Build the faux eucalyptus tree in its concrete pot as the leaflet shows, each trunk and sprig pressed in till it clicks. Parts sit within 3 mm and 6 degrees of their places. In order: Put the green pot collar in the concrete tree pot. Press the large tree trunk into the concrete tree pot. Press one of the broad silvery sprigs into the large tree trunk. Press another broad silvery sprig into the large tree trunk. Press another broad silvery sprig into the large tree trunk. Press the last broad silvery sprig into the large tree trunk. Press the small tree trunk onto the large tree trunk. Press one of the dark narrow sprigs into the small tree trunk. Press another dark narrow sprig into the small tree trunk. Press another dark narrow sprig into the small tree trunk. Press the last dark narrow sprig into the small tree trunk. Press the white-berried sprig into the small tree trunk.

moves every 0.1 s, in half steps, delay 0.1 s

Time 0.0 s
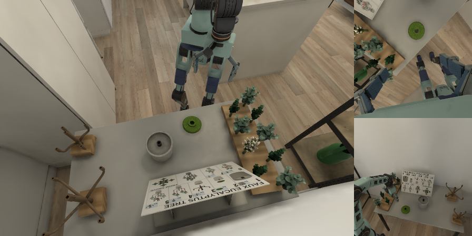C559 R533631381500600500406500535138e531514455

hold
R499508499
R493520495500502500485
R487542488500504500500
R480566480500506500467
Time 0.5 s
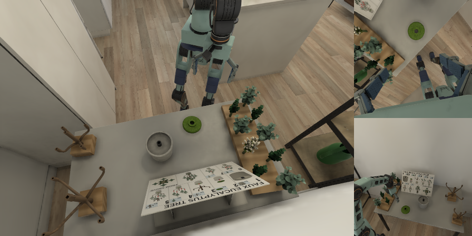C559 R531637379500600500407500537128e530515451

R474586477501508499500
R472592474501510499468
R470594476500510500500
R470596476497510500483
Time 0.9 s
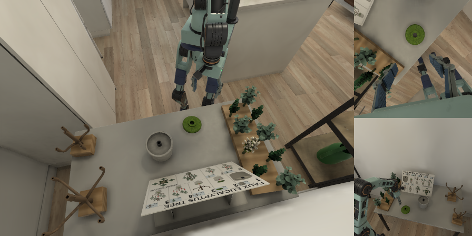C559 R526655374500600502410499543090e528523435

R470596476497510500500
R472596474497508500500
R472596474499508501500
R472594474497510503500
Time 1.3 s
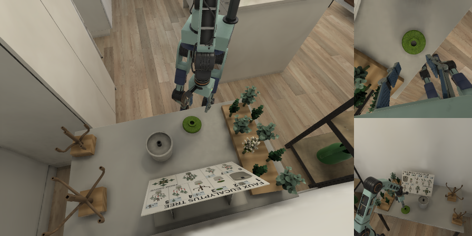C559 R518679368500600502413499550077e524535419

R476586479496508501500
R481574485497506500500
R485556489
R491536492499502501500
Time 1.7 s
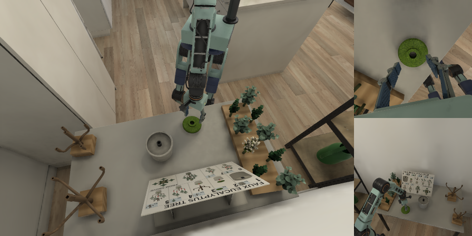C559 R515693365500600501415500553077e521547409

R497518497499502501500
R501506499
hold
hold
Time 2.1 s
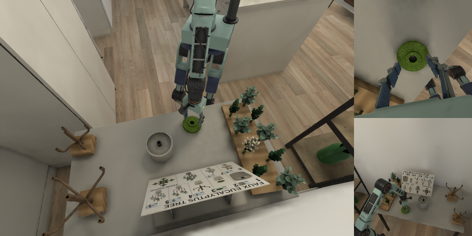C559 R514695365500600500416500554077e521549408

R499508499
R497518497497500500500
R497524497
R499524501499500501500
R500518500
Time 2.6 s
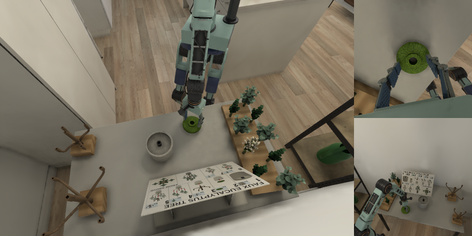C559 R514700364499600499416500554077e521552406

R500512500
hold
R500502500
R500500500500500500460
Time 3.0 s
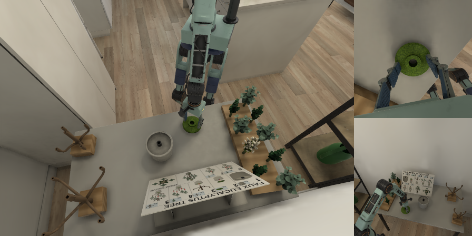C559 R514702364499600499416500554077e521554405

R500500500500500500460
R500500500500500500460
R500500500500500500460
R500500500500500500460
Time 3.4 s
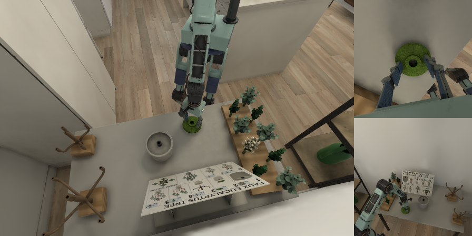C559 R514702364499600499416500554046e521554405

R500500500500500500460
R500500500500500500490
R500500500500500500490
R500500500500500500490
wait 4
R500488500
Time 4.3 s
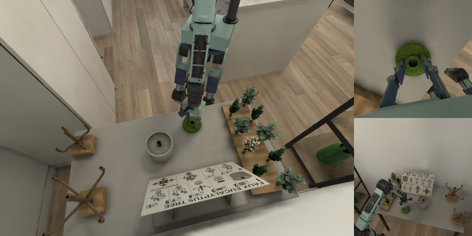C559 R514702364499600499416500554045e521554405

R499474499
R492452494500502500500
R483434483500504500500
R472422471500508500500
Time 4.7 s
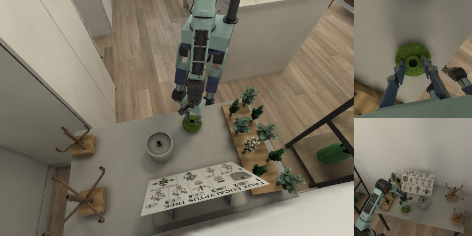C559 R513694363499600498416500555045e521547409

R461420462500510500500
R454422458500510500500
R450428453500512500500
R445436447499512501500
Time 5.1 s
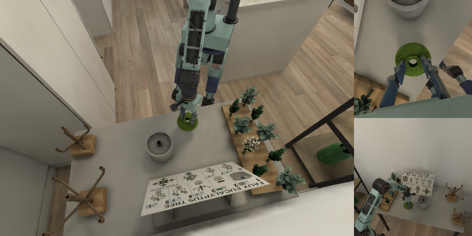C559 R504677355499600498420500561045e518542414

R440448441499512501500
R433464437500512500500
R427478433500512500500
R427494436500512500500
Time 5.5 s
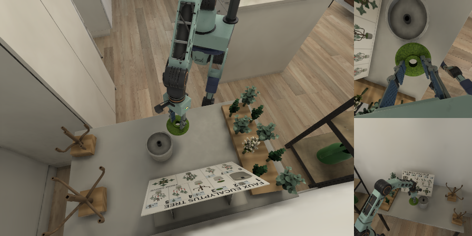C559 R488666340499600499427500569045e513548410

R427504436499510499500
R438512445497508500500
R450514456499506501500
R471512470499504501500
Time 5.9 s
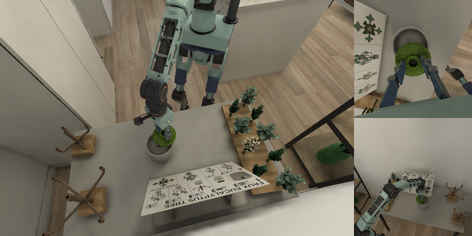C559 R475668328499600499432500573045e505563404

R481512482
hold
hold
hold
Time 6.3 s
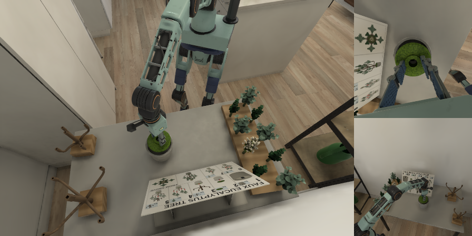C559 R472669326499600499432500574045e504567402

hold
R497506497
R495512494
R496516496
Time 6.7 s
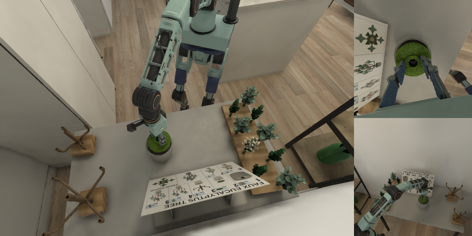C559 R472670325499600499432500574045e504568402

R499516496
R500514497
R500510500
hold
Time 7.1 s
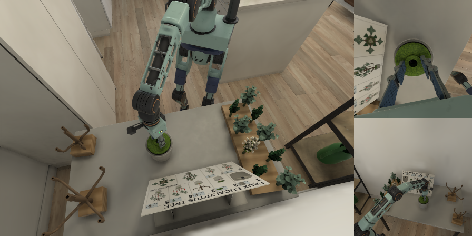C559 R472673325499600499432500574045e503570401

hold
hold
R500506500
R500514500
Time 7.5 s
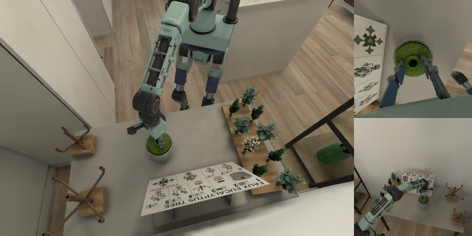C559 R472674325499600499432500574045e503571401

R500520500
R500520500
R500516500
R499510499
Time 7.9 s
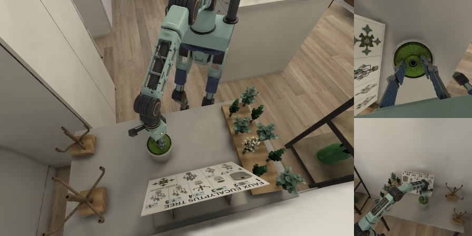C559 R472678325499600499432500574045e503573400

hold
hold
hold
R500502500500500500515
hold
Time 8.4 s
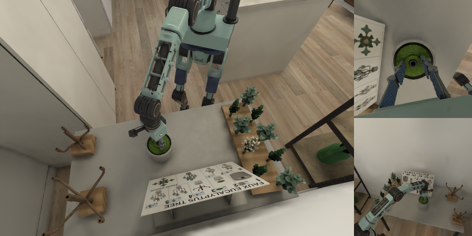C559 R472678325499600499432500574046e503573400

hold
hold
hold
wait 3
R501476501
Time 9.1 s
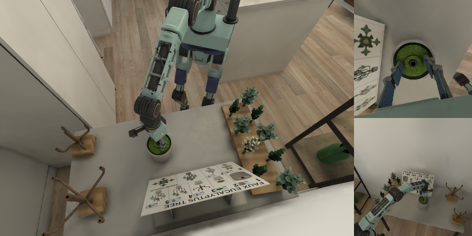C559 R472679325499600499432500574061e503573400

R501450501
R500424500
R500408500
R500398500
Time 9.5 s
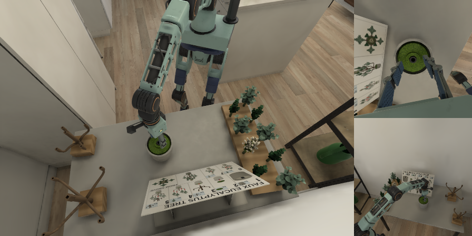C559 R472666325499600499432500574061e504565403

R501396501
R501396501
R500396500
R500406500
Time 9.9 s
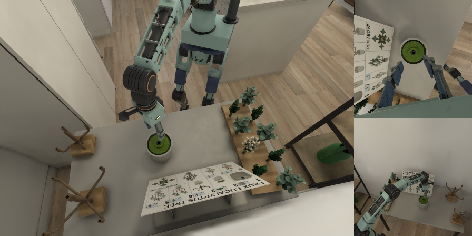C559 R472640325499600498432500574061e505557407

R501418501
R500440500
R500466500
R500486500
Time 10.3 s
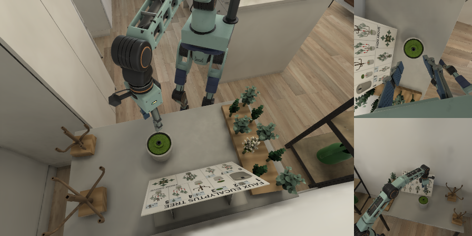C559 R472627325499600499433500574061e505555408

hold
hold
hold
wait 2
B502500503
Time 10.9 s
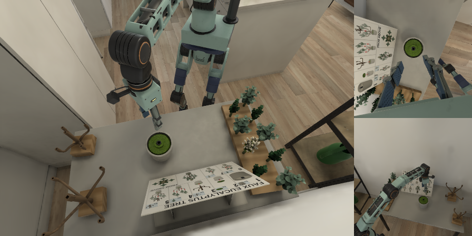C559 R472626325499600499433500574061e505555408

B506499513
B513498526
B520497540
R499502499500500500500 B527497552
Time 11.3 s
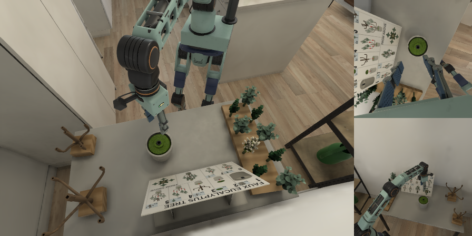C559 R485626314499600499426500567061e509555401

B531496561
B534496567
B537496573
R501500499 B537496573
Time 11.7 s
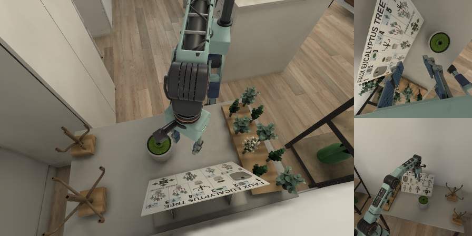C559 R511626296499600498415500553061e521555385

B536496571
B534497567
B531497561
B525497551
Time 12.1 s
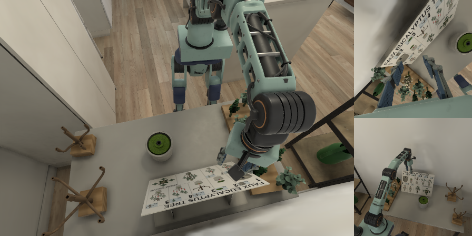C559 R545626282499600499406500534061e536555370

B520497540
B514498528
B506499513
hold
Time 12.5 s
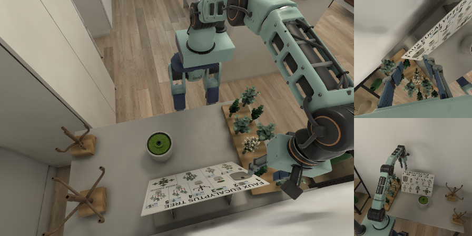C559 R561626278499600499403500526061e544555365

hold
hold
hold
hold
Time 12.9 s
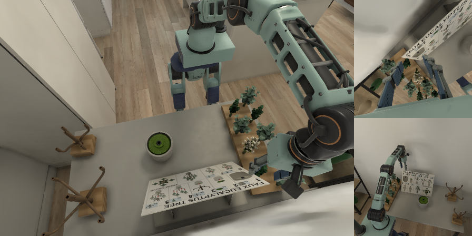C559 R560626278500600498403500526061e544555366

R484502501
R466506501499502501500
R436512498494508502500
R412514498491512502497
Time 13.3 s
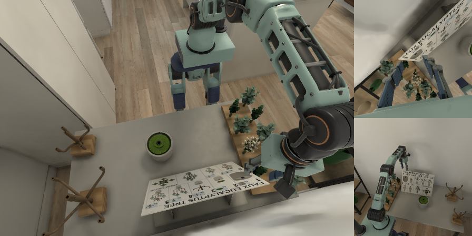C559 R550628278498600496404500529061e541551367

R395518500487514503500
R391518498486516505497
R391518498484516506500
R390520496485516508500
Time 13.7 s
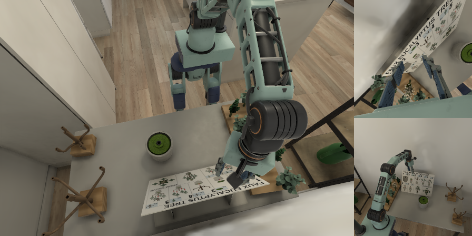C559 R530632277495599487408501539057e533543372

R388522498485516508500
R391520498485516508497
R391520498485516510500
R388520498485516510500
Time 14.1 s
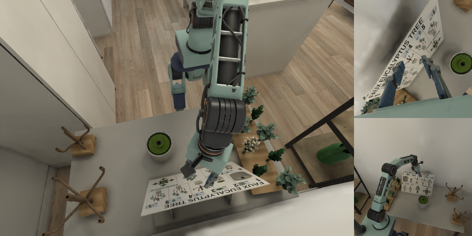C559 R502637277486596476414500551054e527539375

R392522499487514509500
R390522499485514510497
R392522499485512510500
R392520499485512510500
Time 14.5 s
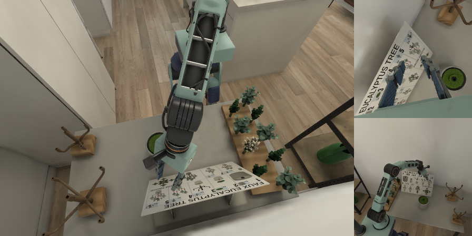C559 R481641277478592469419500558051e521540374

R388520501485512510500
R389522502487512512500
R392522499487512512500
R390522499487512512497
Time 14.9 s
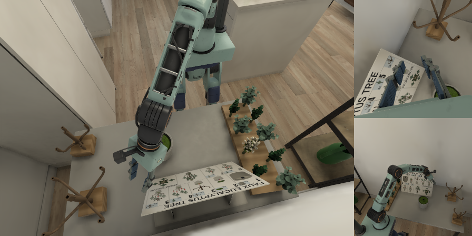C559 R457646277467586462424500565051e514543372

R391522501487510512500
R391522504487510512500
R391522504488510513500
R394522504488510513500
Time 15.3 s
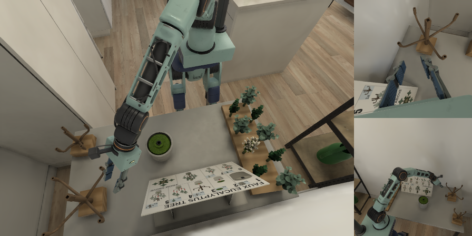C559 R433651277457579457430500571048e506550369

R408520502487508512500
R419518502491506511500
R443514500494504508500
R467510500
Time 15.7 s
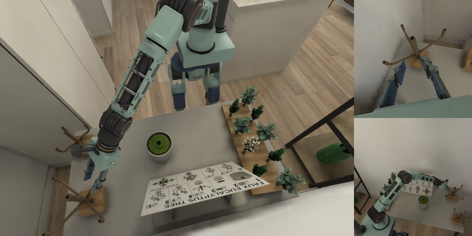C559 R414655277449573454433500574048e499558366

R489504499497500503500
R497500500499500501500
hold
hold
R491510492
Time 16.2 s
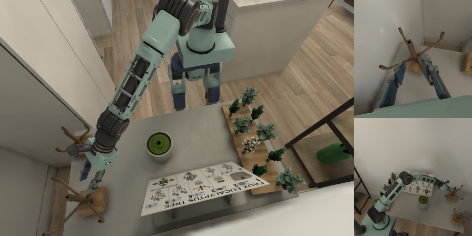C559 R414656277448572454433500574048e498559366

R480522483
R469538474
R462546469500500503500
R459546469
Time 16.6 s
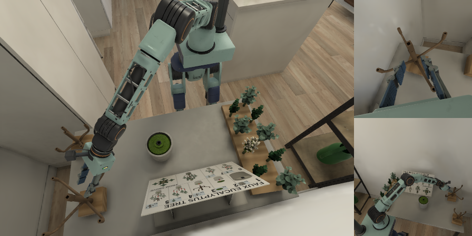C559 R409661273448572454433500574048e493570363

R466542471
R470536476
R477532480
R485522486
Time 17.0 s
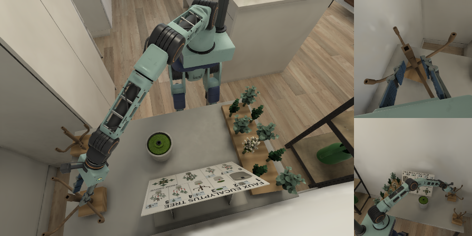C559 R401671267448572454433499575048e487584361

R491512492
R496504496
R499502499
hold
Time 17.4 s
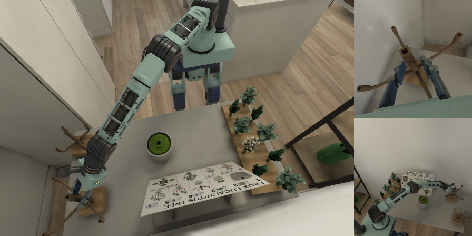C559 R400673266448572454433499574048e486588361

R500498500499500501460
R500498500500500500460
R500500500500500500460
R500502500500500500461
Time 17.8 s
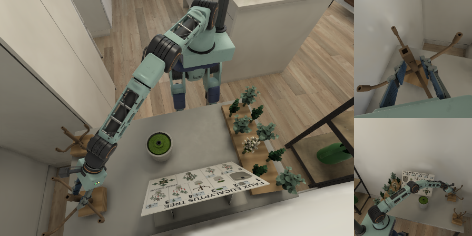C559 R400672266447571454433499574027e486587361

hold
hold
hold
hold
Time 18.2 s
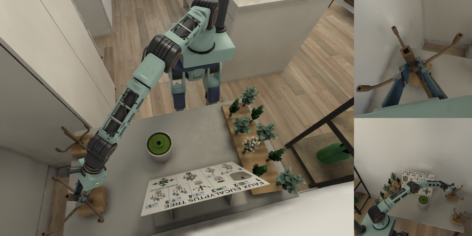C559 R400673266447571454433499574021e486587361

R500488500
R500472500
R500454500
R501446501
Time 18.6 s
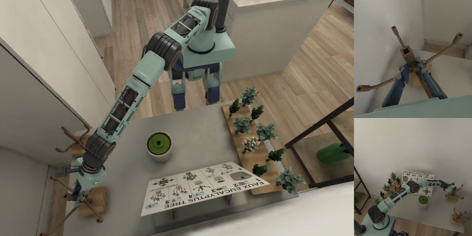C559 R400666266447571454433499574022e487583362

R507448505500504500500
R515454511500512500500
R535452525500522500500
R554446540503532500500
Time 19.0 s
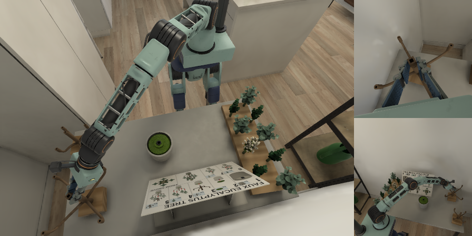C559 R405655270443571459442500581021e494573361

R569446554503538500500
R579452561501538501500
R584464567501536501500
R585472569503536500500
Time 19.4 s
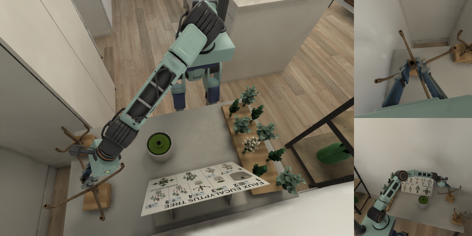C559 R423646283434571476466500594020e520563360

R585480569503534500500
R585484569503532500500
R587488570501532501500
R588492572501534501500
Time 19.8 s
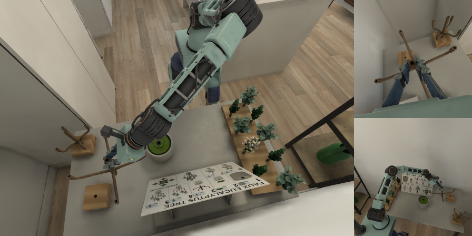C559 R439643297431571490486500599020e543559363

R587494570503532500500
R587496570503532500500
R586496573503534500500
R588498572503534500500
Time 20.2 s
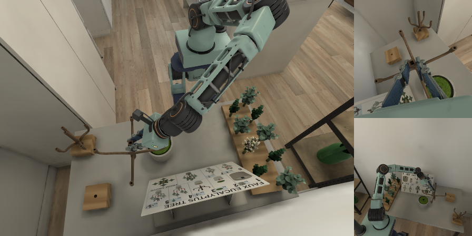C559 R458642312431572507509499600020e559559369

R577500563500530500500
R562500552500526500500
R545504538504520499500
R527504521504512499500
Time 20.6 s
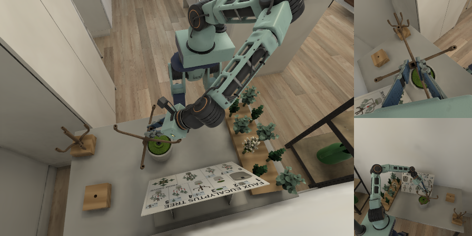C559 R472642323433571520528499596021e569559374

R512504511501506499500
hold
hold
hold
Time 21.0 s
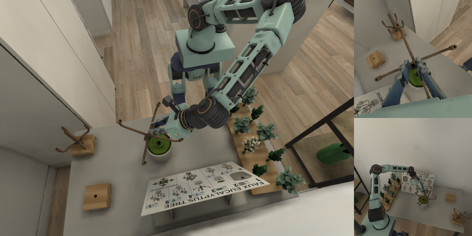C559 R473643325433571522530499595020e569560374

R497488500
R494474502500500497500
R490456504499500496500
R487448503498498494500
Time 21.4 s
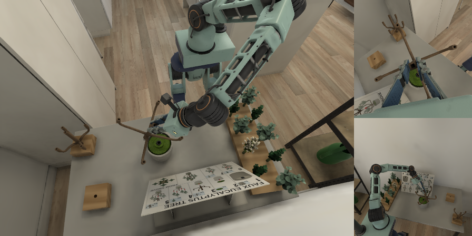C559 R472637325435573522530498595020e568556375

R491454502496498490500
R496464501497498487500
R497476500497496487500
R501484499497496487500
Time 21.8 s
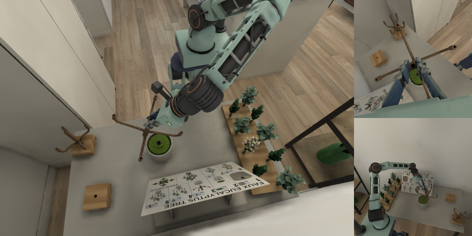C559 R471629325442580518527498596020e562546379

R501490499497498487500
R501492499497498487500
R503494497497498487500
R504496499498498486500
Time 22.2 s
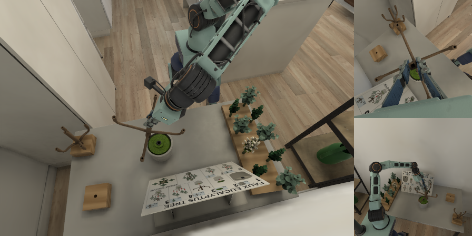C559 R471628325451586515526498597020e557541381

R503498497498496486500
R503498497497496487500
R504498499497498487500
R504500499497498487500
